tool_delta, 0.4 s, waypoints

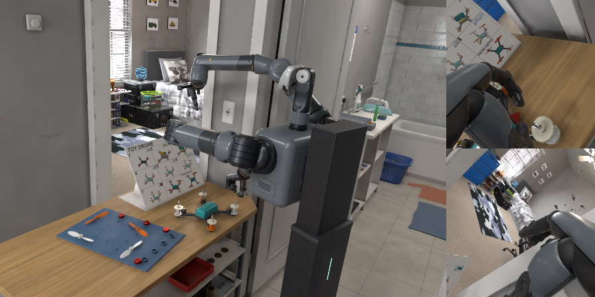R -108 357 1726, 11 90 41, -30 -37 88, 96, tips 17 -13 122, 29 106 123, 6 107 125, -18 107 121. L 118 720 1494, -2 100 1, 55 2 -83, 11, tips 17 -27 107, 26 -65 109, 6 -43 73, -13 -40 64. Base. Camera 828, 3 32 95, 100 -8 0

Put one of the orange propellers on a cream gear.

R500500500t500500500i500500500m500500500r500500500 L500499496500500500501t500501502i500498502m500499504r500500502 B500500500
